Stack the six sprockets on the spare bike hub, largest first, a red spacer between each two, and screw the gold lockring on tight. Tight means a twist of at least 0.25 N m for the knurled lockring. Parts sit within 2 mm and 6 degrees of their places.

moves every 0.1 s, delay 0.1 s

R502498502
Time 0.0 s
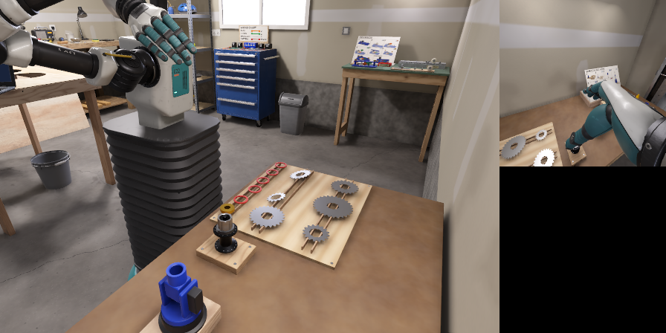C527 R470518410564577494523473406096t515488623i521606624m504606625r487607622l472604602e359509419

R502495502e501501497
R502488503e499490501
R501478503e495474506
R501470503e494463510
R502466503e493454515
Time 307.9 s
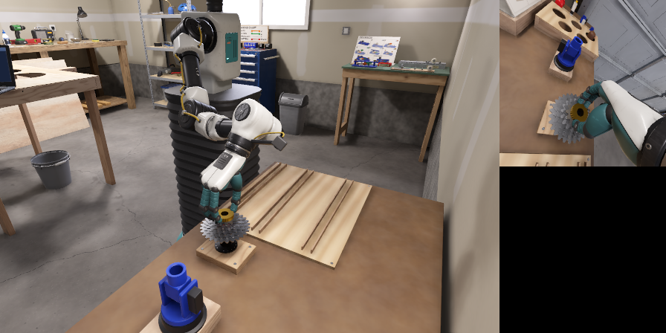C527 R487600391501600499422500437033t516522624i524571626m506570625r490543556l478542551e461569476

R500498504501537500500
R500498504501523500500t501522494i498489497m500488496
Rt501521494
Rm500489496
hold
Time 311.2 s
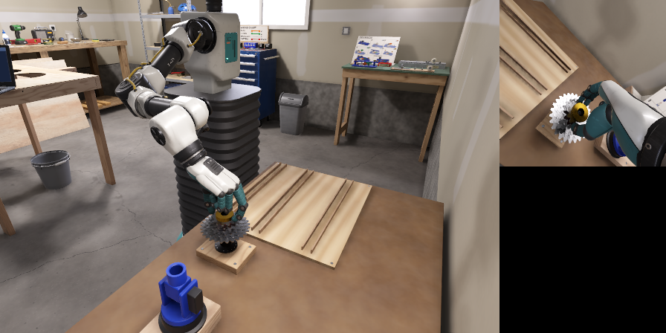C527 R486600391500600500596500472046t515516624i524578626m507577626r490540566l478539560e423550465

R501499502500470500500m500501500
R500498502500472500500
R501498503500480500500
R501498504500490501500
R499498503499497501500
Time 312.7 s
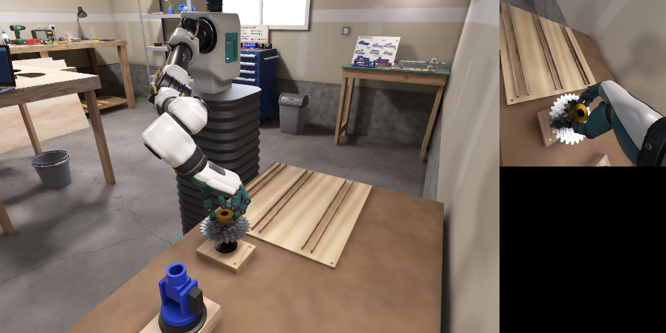C527 R487600391501600501598499518037t515521624i524572625m507572625r490540565l479539559e445548461

R498498502500531500500t501509499i499494499m499495499l500501498
R498499502500536499500i499493499r500501498
R499499502500539500500t503510498i499492498m500493498r500501498
R499499502500540500500t503511497i499491498m500493498l500500499
R500499502500539500500t503512497m500492498r500501498l500500499
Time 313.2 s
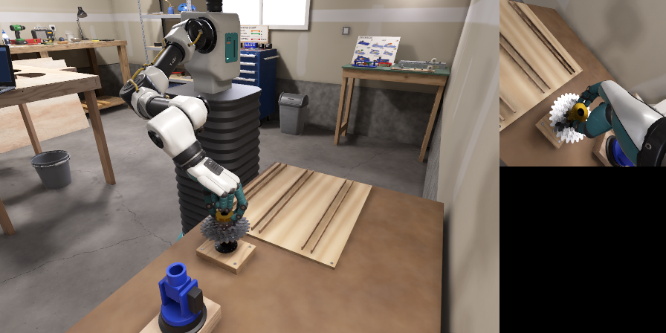C527 R487600391500600500595500469036t514522624i524572626m506573625r490541562l479540555e423550466

R500498502500540499500t504513497i498490498
R500498502500540500500t504515497m500491498l500500499
R499498502500541500500
R499498502500543500500t503516496i498488497m500490497r499501499l500501499
R499499502500545500500t502517496r499501498l500501499
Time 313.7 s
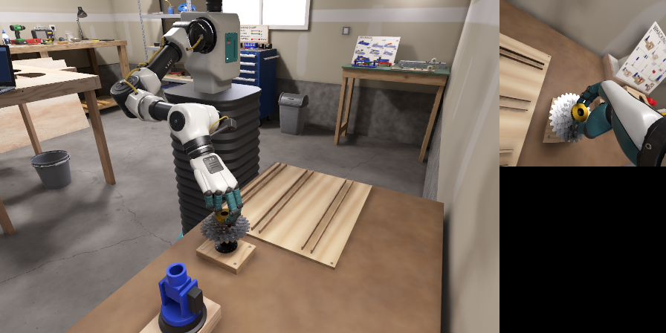C527 R487600391500600501557500418035t515523624i524572625m506572625r490541560l478540554e417553470

R499498502500546501500t502518495i498487497
R499498502500547501500t502519495m499489497l501500499
R499498502500547501500t502521495i498486497r500500499
R499498502500547501500
R499498502500547501500t501523493i498485496m500489496r500501498l500500499
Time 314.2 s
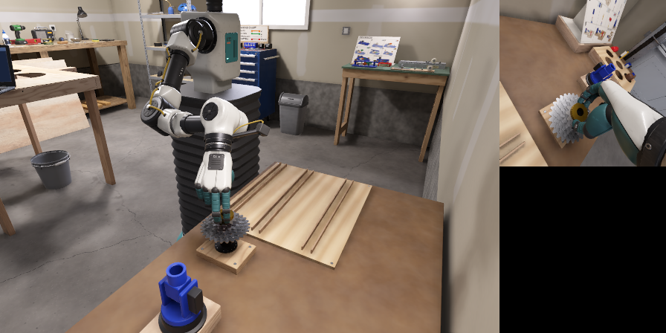C527 R487600391501600500486500401034t516522624i524572625m506571625r490542558l478541553e436569475

R499498502501546501500
R499498502501546501500
R499498502500545501500
R499498503500543501500
R499498503500541501500
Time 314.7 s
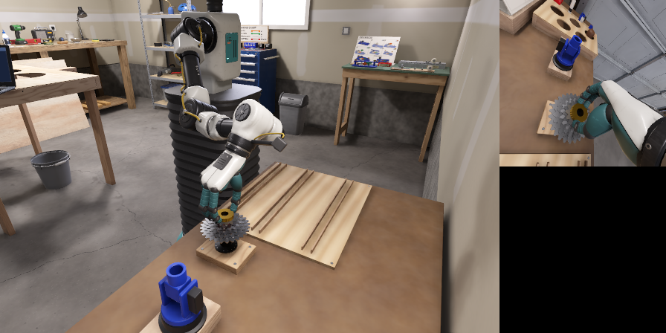C527 R487600391501600500421501438034t515522624i525571625m506570625r490543556l478541552e465567475

R499498503500529500500
hold
R499498503500503500500
hold
hold
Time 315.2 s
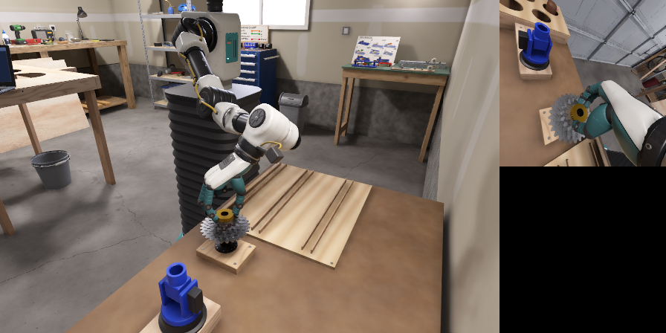C527 R487600391500600499403500474034t515522624i525571625m506570625r490543556l478541552e477558472

hold
R499498502500500500500
hold
hold
Rt503525493i497487497l500501499
Rt502518496i498491498m500493498
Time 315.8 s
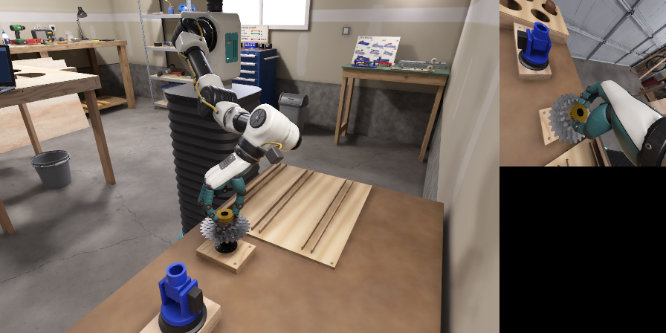C527 R487600391500600500403500475034t515522624i525571625m506570625r490543556l478541552e477557472

R499498503500499500500t500505499i500497499m500498499l501500500
R499498503500498500500t500499500i501501500m500501500l500499501
R499498502501497499500t499497500i500503500m500503500
R499498502501493499500t499495500i500504500m500505500
R499498501500481500500
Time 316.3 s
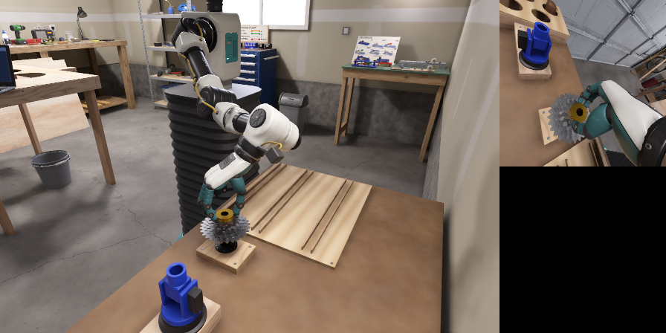C527 R487600391500600500404500473038t516520624i525573625m506572625r490543556l478541552e477558472

R500499501499469500500i500502500r500499501l501500501
R499499501499460500500t500499500i499501500r500500503l501498503
R499498501500452499500i499501500m500501500r500498506
R499498501500446500500l501498503
R500498501500444500500l501500502
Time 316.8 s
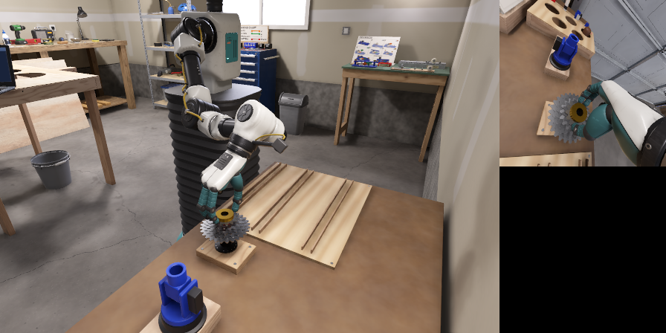C527 R486600391500600500429500429045t515516624i524576625m506576625r490542559l478539554e461569476

R500498502500442499500
R500498502500442499500m500501501
R500498502500442499500l500500501
R501498502500445499500
R501498501501447498500
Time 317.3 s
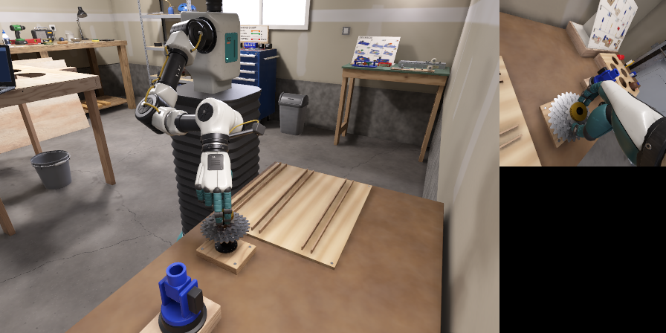C527 R486600391499600500525500403046t515516624i524577625m506577625r490541562l479539556e421560472

R501499501501454498500
R500499500500459498500
R500499500500463499500
R500499500500463500500
R500499500501462500500
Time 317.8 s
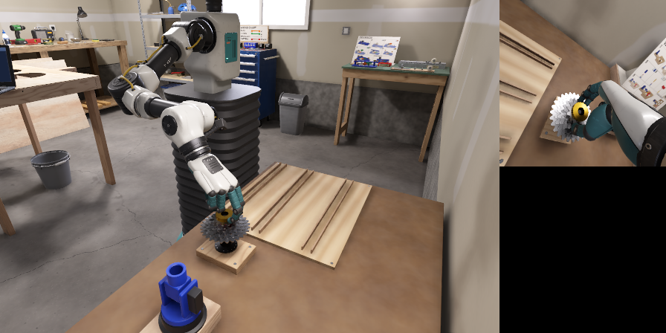C527 R486600391500600500583500444046t515516624i524577625m506577625r490541562l478539557e418549467

R500499501500462500500
R501498502500464499500
R501498502500468500500m500502500
R501498502500471500500
R500498502500472500500
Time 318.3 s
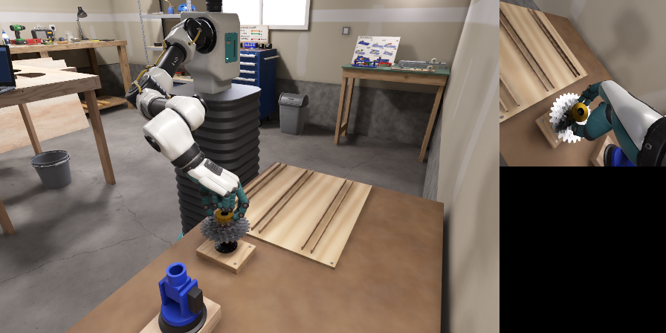C527 R486600391501600500600499494046t515516624i524577625m506577625r490541562l478539557e432551464

R500498503500479500500m500501501
R501498504
Rm500499500
Rr500500501
hold
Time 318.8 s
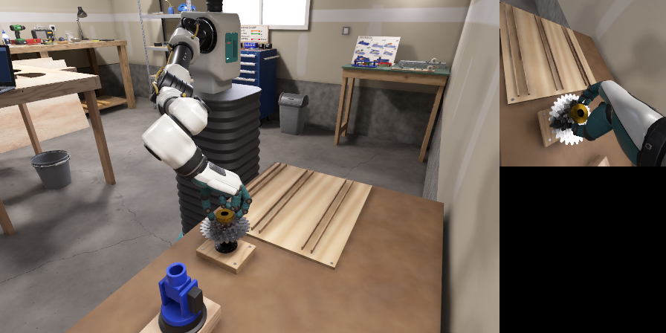C527 R487601391501600501598499522047t515516624i524577625m506578626r490541562l478539557e447547460

Rl500500501
Rt500503500i500497500r500499503l501500503
Rt500505500i500496500
Ri500496500
Rt500504500i500496500
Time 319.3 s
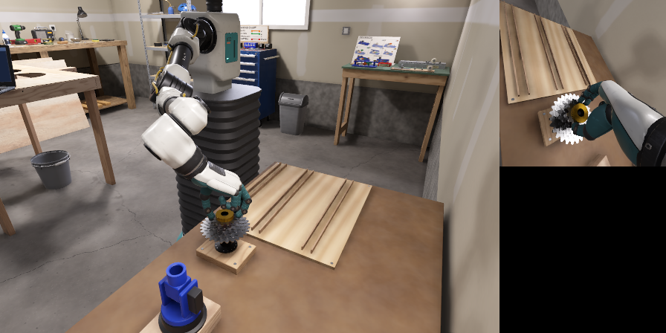C527 R487601391501600500598499521043t515518624i524575625m506578625r490540565l479539559e447547460

R499498503499501500500t500499500i500501500
R499498503500502500500t501507499i499497499m500496499r500500499l500500499
R499498503500504500500t501517497i499492499m500491498r500500497l500500497
R499498502500512500500t502525494i499487498m500487497l501500497
R498498502499522500500r500500497
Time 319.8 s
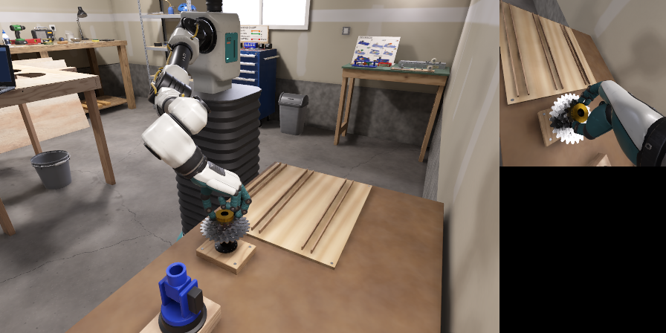C527 R487601391501600500598499519041t515520624i524574625m506577625r490540565l479539559e445548460

R498498502500528500500r500500497l501501497
R498498502500533500500m499487496
R498498501500538500500r500500497
R498498500499540500500r500501497l500500498
R499499499500540500500
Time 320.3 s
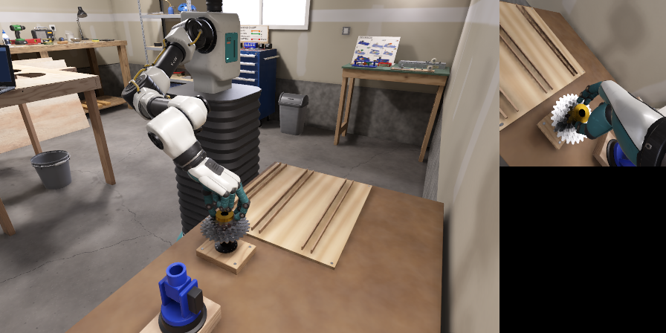C527 R487600392500600500597500474039t509522624i527573626m507579626r490540561l479540555e424550465

R500499500500540500500t505521494i497491498r500501497l500500498
R499499501500540501500
R499499501499540501500
R499499500500543501500t504521494r500501499l500501499
R498499500500545501500
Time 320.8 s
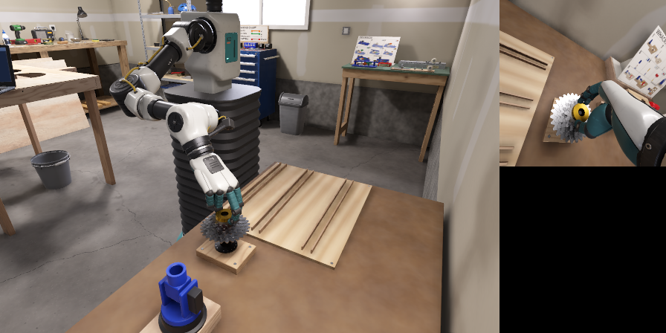C527 R487600392501600501561500421036t512524624i524572625m507580626r490541557l479540552e416552470

R498499500500547501500
R498499501500547501500t502521494r499501499l500501499
R498499501500547501500
R497499501501547502500
R497499501501547502500
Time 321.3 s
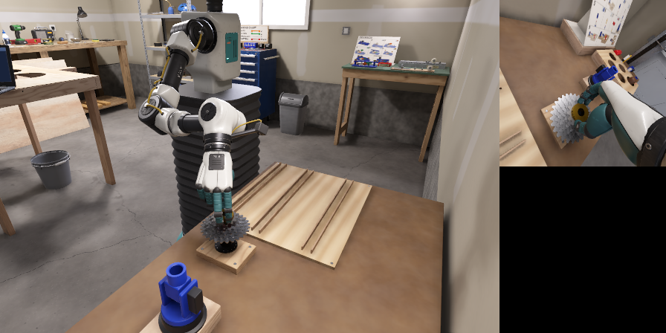C527 R487600391502600500491500400037t512524624i524571625m507579626r490542556l478542551e434569475

R497499502501547502500
R497498502501547501500
R497498503501547501500t501521494i499492498r500501500
R497498503501545501500
R497498504501543501500
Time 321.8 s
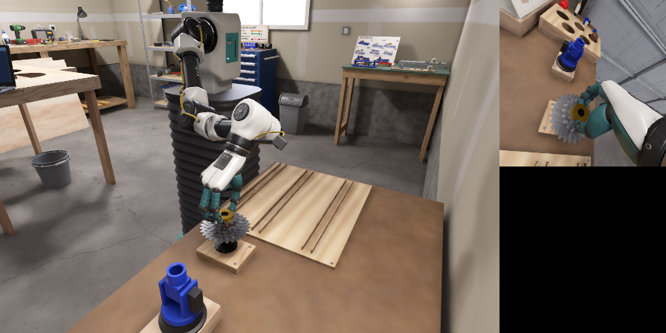C527 R487600391501600499420501440036t511523624i525571625m506579625r490543556l478542551e467566475

R497498504501534501500
R497498504501519501500
hold
R497498505
hold
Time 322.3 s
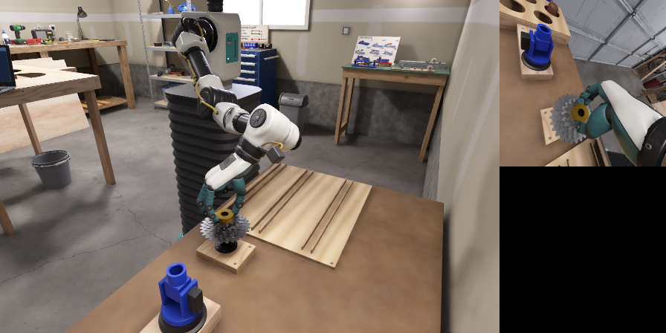C527 R487600390500600499404500473036t509523623i525570625m507578625r490543556l478542551e477558472

hold
R499497503500500500500
hold
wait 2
R499498502500500500500
hold
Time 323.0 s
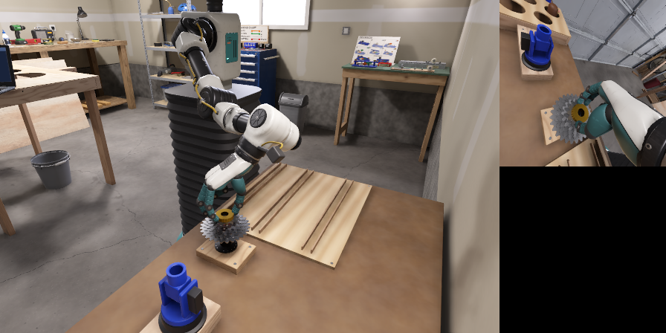C527 R487600390500600498404500473036t509523623i525570625m506578625r490543556l478542551e477558472

hold
hold
R499498502500500500500
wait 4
R498498503501500500500t502512497i499496499m500492498
R497498505502500500500t500501500i500499500m500499500
R497498505502499500500t500498500i500502500m500502500
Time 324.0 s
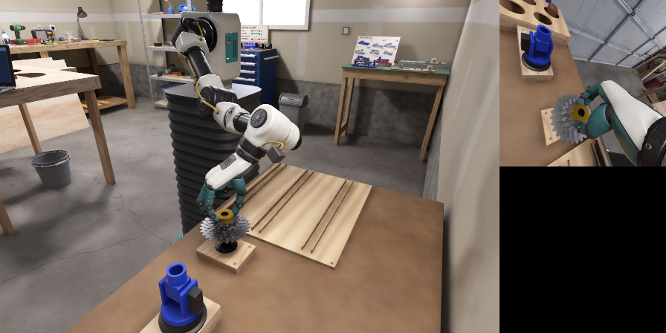C527 R487600390500600498404499473036t509523623i525570625m506578625r490543556l478542551e477557472

R497498505502495500500t499496500i500504500m500505500
R498499503501483500500m500504500
R499499502500470499500m500499500
R500499501500461499500m500496500
R499498501500453500500t501498500i500502500m500496500r500499501l500499501
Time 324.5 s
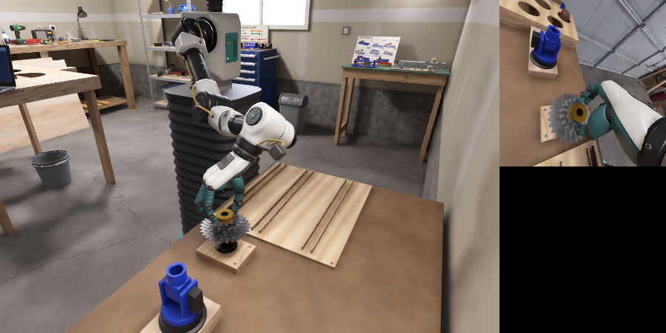C527 R487601391500600500411500455044t509519623i525574625m506582625r490543556l478542551e471564474

R500498501500447500500
R499498502500443500500t502498500i499502500r500499502
R500498501500442499500l501500501
R500498501500442499500r500500502l501500501
R501498502500443499500l501500502
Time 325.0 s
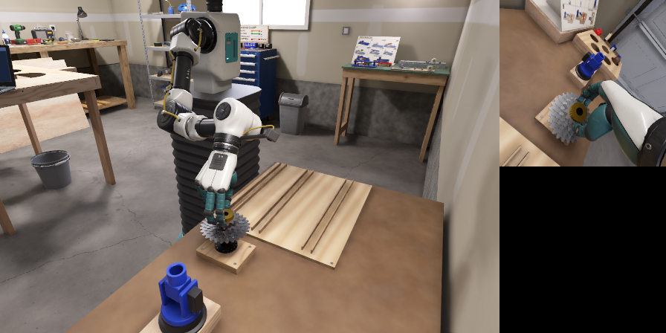C527 R486601391499600500485500401046t510517623i524577625m506578625r490542558l478541552e434568475

R501498502500444499500
R501498502500446499500m500499500l500500501
R501498501501452498500
R500498501501458498500m500497499
R500498500501463499500
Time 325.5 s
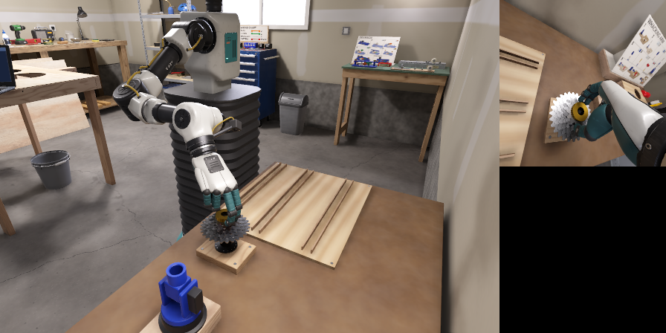C527 R487600391499600500562500421047t510517623i524577625m506580626r490542559l478541554e416553470

R499498500500463499500m501496499
R499498501500462499500
R499498501500462499500m501496500
R500498502500465500500
R501498502500468500500m500495500
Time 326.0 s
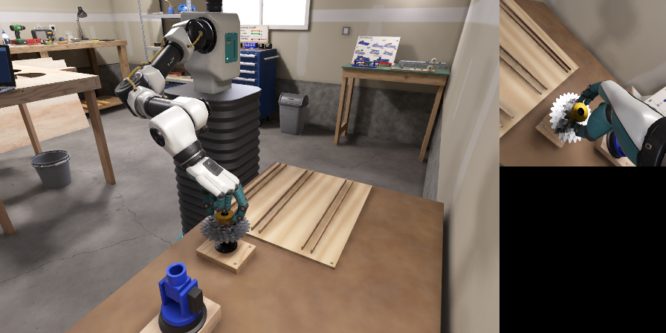C527 R486601391500600500598500478046t510517623i524577625m507579625r490542559l478541554e428550465

R500498502500471500500
R499498502500472500500
R499498503500479501500m500496499
R500498504499489501500
hold
